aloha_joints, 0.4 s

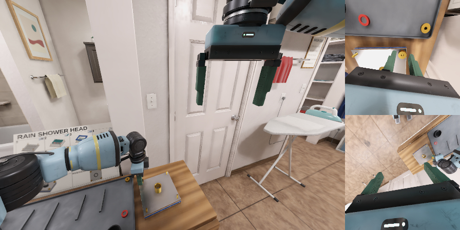R joints 155 21 -87 76 -52 115 -115, 419 -106 487, 0 0 -100, 0 100 0, 110. L joints 108 28 -96 77 89 -83 -29, 578 169 58, 0 1 -100, 98 19 0, 33. Torso joints 450. Base. Camera 181 3 543, 93 3 -36, 3 -100 0
[1.890, 0.483, -1.669, 1.343, 1.548, -1.445, -0.513, 0.30, 2.699, 0.363, -1.521, 1.328, -0.912, 2.006, -2.006, 1.00, 0.450, 0.000, 0.000, 0.000]

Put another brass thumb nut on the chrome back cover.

[1.924, 0.716, -1.670, 1.518, 1.558, -1.466, -0.519, 0.33, 2.698, 0.364, -1.521, 1.329, -0.912, 2.006, -2.007, 1.00, 0.450, 0.000, 0.000, 0.000]
